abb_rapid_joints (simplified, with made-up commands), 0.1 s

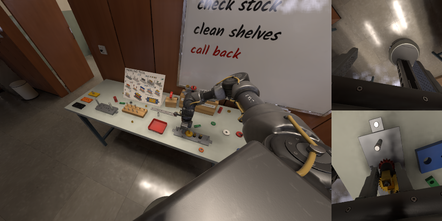R joints 79 46 -118 92 -54 -9 -87, 476 -382 46, 0 0 -100, 66 -75 0, 33. L joints -27 138 29 106 -69 37 136, 466 429 470, 0 0 -100, 0 -100 0, 110. Torso joints 905. Base. Head -28 46. Camera 121 -38 752, 61 -33 -72, -47 -88 0
T_ROB_R: MoveAbsJ [78.6,46.4,-117.6,91.6,-54.2,-8.9,-86.6], v10, fine, tool0;
T_ROB_R: g_MoveTo 32.5;
T_ROB_L: MoveAbsJ [-27.4,137.9,29.3,105.5,-69.3,37.3,136.5], v10, fine, tool0;
T_ROB_L: g_MoveTo 110.0;
Set_torso [904.8];
Set_base [0.0,0.0,0.0];
Set_head [-27.9,45.9];

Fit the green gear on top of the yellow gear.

T_ROB_R: MoveAbsJ [79.2,46.7,-117.5,92.4,-54.9,-8.9,-86.3], v40, fine, tool0;
Set_base [-0.1,0.0,0.0];
